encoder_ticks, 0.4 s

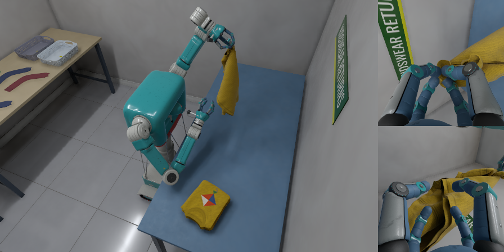R joints 35 19 -50 124 59 0 39, 319 90 348, 14 85 51, 73 -44 53, 48, tips 0 -31 123, 30 0 123, 0 30 123, -30 0 123. L joints 145 56 -67 79 -89 104 -80, 410 157 706, 82 0 -57, -41 -70 -59, 5, tips 0 10 119, 6 0 119, 0 -9 119, -7 0 119. Torso joints 431. Base. Camera 658 -967 1383, -27 60 -75, 93 37 -4
2451,2266,1475,3456,2716,2048,2490,48,0,-31,123,30,0,123,0,30,123,-30,0,123,3695,2683,1282,2952,1032,3227,1140,5,0,10,119,6,0,119,0,-9,119,-7,0,119,431,0,0,2048

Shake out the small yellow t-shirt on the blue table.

2452,2278,1459,3446,2673,2071,2538,48,0,-31,123,31,0,123,0,31,123,-31,0,123,3663,2679,1311,2964,1014,3236,1146,0,0,-11,103,-22,0,92,0,21,92,23,0,90,473,0,0,2048
